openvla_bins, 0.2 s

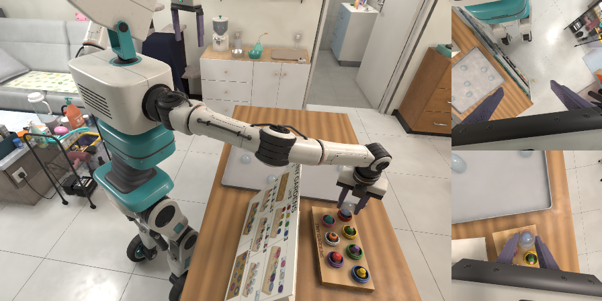R 424 196 867, 7 69 72, 88 30 -37, 45. L -158 -475 1082, 0 78 63, -77 -40 50, 128. Base. Camera 781, 0 -78 -63

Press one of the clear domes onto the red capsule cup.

128 135 134 128 128 128 68 128 128 128 128 128 128 255 128 128 128
